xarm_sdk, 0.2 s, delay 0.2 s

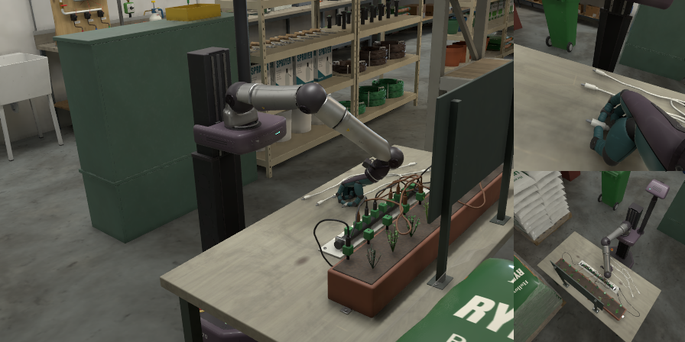R 483 55 -3, -3 -43 -90, -100 7 0, 1, tips 18 36 106, 18 57 108, 6 45 63, -10 43 56, -22 42 51. Base. Camera 1397 -1397 845, -62 68 -38, 75 66 -6
arm.set_servo_cartesian([483.1, 55.5, -2.6, -180.0, -25.3, -94.1])
arm.set_gripper_position(7)
arm.move_thumb(18.0, 35.6, 106.0)
arm.move_index(18.4, 57.3, 107.9)
arm.move_middle(6.4, 45.4, 62.6)
arm.move_ring(-10.0, 43.2, 55.6)
arm.move_little(-21.8, 41.6, 50.8)
base.move(0.0, 0.0, 0.0)

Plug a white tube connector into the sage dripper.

arm.set_servo_cartesian([484.2, 56.3, 28.1, -180.0, -25.3, -94.1])
arm.set_gripper_position(0)
arm.move_thumb(19.0, 50.6, 98.0)
arm.move_index(21.4, 42.3, 98.8)
arm.move_middle(6.4, 45.5, 62.6)
arm.move_ring(-10.1, 43.6, 55.4)
arm.move_little(-21.3, 41.6, 50.8)
base.move(0.0, -0.1, 0.0)
